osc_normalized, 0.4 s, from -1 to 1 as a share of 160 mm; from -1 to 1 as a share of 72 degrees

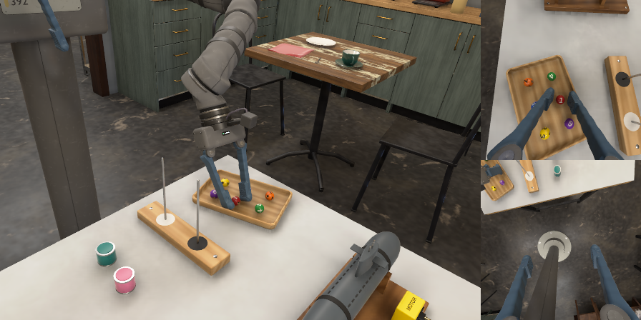R 400 -115 296, 0 0 -100, 14 -99 0, 124. L 681 170 23, 49 0 -87, -2 -100 0, 30. Camera 1155 -236 506, -64 56 -53, 62 78 7

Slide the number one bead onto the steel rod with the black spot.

[0.000, 0.000, 0.000, 0.000, 0.000, 0.000, -1.00, 0.000, 0.000, 0.000, 0.000, 0.000, 0.002, 0.76]
